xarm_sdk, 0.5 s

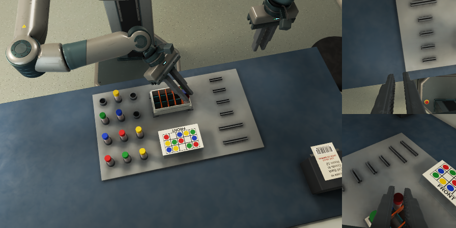R 565 235 891, 42 57 -70, 80 -60 -1, 19. L 461 479 1013, -1 0 -100, 14 -99 0, 17. Base. Camera 1053 152 1791, -42 2 -91, 6 100 0
right.set_servo_cartesian([565.2, 235.1, 891.1, -179.1, -45.3, 52.4])
right.set_gripper_position(126)
left.set_servo_cartesian([461.3, 479.0, 1012.6, 179.8, 0.3, 8.2])
left.set_gripper_position(113)
base.move(0.0, 0.0, 0.0)

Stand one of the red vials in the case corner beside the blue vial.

right.set_servo_cartesian([564.5, 234.8, 885.3, -179.1, -45.3, 52.4])
right.set_gripper_position(0)
left.set_servo_cartesian([461.1, 479.0, 1012.6, 179.8, 0.3, 8.2])
